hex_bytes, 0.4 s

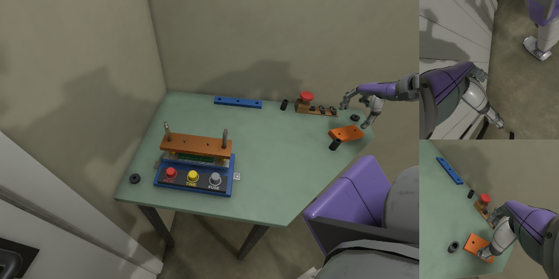R 445 404 438, 0 100 0, -24 0 97, 71, tips 15 4 125, 23 89 125, 6 90 125, -10 40 66. L -197 904 -369, 22 77 -60, 52 -62 -59, 96, tips 15 12 123, 21 -106 124, 4 -106 125, -13 -107 122. Base. Head -36 50. Camera 1308, 0 77 64, 100 0 0

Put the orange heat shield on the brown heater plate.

6CB7FCA347ED8097C6440800800800800800800800800800800800800800800800800800800000800800800800800800800800800800800800800800800800800
